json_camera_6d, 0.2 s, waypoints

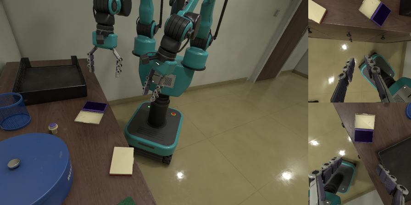R -213 -127 678, -15 88 45, -98 -21 7, 104. L -18 -34 625, -35 76 55, -66 -62 43, 32. Camera 435, 14 -80 -58
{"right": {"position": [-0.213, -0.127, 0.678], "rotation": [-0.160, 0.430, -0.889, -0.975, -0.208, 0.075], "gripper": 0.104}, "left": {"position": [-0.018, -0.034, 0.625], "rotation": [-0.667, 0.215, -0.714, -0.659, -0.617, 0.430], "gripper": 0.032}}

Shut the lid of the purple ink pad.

{"right": {"position": [-0.218, -0.102, 0.658], "rotation": [-0.116, 0.378, -0.918, -0.982, -0.184, 0.048], "gripper": 0.104}, "left": {"position": [-0.080, -0.022, 0.601], "rotation": [-0.749, 0.063, -0.659, -0.505, -0.699, 0.507], "gripper": 0.026}}
